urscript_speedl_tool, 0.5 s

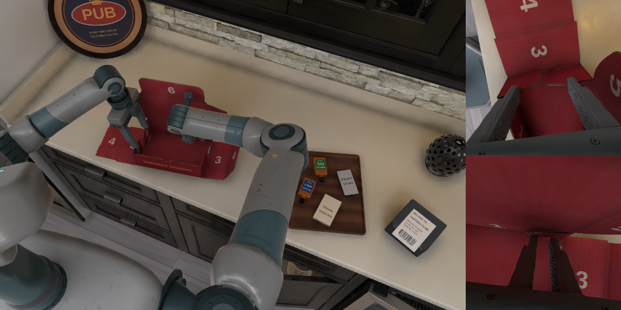R -123 1094 738, 9 92 39, 97 0 -22, 18. L -320 1067 730, 12 99 -3, 27 0 96, 75. Base. Camera 1151, 0 85 52, 100 1 0

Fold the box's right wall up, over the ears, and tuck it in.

speedl(in_tool([-0.013, 0.072, -0.147, 0.00, 0.00, 0.17]), a=5) # right
rq_move(139) # right
speedl(in_tool([0.000, 0.000, 0.000, 0.00, 0.00, 0.00]), a=5) # left
rq_move(106) # left
set_base([0.000, 0.000, 0.000])
